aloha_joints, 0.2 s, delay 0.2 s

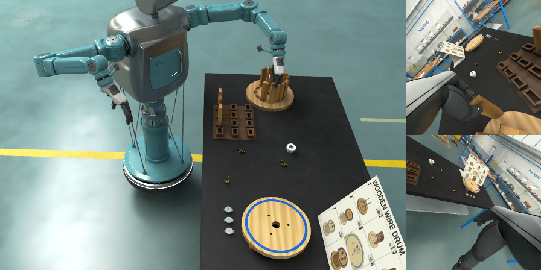R joints 93 107 -65 133 -92 72 -151, 358 -419 1103, 0 0 -100, 100 0 0, 96, tips 15 -12 123, 21 106 124, 4 106 125. L joints 108 57 -104 82 104 -50 -12, 598 318 1023, 0 0 -100, -83 55 0, 3, tips 15 -33 124, 16 -58 125, 6 -45 63. Torso joints 305. Base. Camera 1451 -1032 2157, -51 51 -69, 69 72 2
[1.888, 0.986, -1.812, 1.425, 1.816, -0.865, -0.213, 0.03, 0.015, -0.033, 0.124, 0.016, -0.058, 0.125, 0.006, -0.045, 0.063, 1.622, 1.861, -1.127, 2.317, -1.603, 1.253, -2.635, 1.00, 0.015, -0.012, 0.123, 0.021, 0.106, 0.124, 0.004, 0.106, 0.125, 0.305, 0.000, 0.000, 0.000]

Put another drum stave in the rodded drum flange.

[1.827, 1.044, -1.761, 1.346, 2.031, -0.963, -0.655, 0.00, 0.017, -0.048, 0.119, 0.019, -0.044, 0.120, 0.006, -0.045, 0.063, 1.622, 1.860, -1.126, 2.315, -1.602, 1.255, -2.636, 1.00, 0.015, -0.012, 0.123, 0.021, 0.106, 0.124, 0.004, 0.106, 0.125, 0.304, 0.000, 0.000, 0.000]
